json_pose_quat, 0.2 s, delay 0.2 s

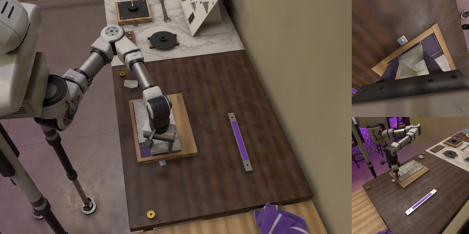R 578 -23 55, 0 -1 -100, -96 27 0, 63. Base. Camera 574 -752 1154, 5 62 -78, 100 -8 0
{"arm": {"position": [0.578, -0.023, 0.055], "rotation": [0.003, 0.605, -0.796, 0.002], "gripper": 0.063}, "base": [0.000, 0.000, 0.000]}

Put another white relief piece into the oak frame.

{"arm": {"position": [0.579, -0.022, 0.041], "rotation": [0.003, 0.602, -0.798, 0.003], "gripper": 0.054}}
